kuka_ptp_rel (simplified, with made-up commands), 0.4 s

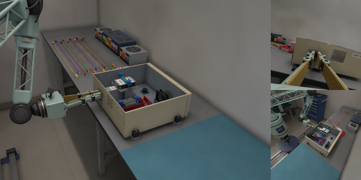R joints -56 73 138 -120 106 21, 606 360 892, 100 1 -1, 1 -100 10, 13. Torso joints 149. Base. Camera 282 -554 1512, 44 73 -52, 87 -49 5

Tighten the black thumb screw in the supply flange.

PTP_REL {A1 0.02, A2 0.05, A3 -0.04, A4 0.02, A5 0.08, A6 35.66}
GRIP(7.8)
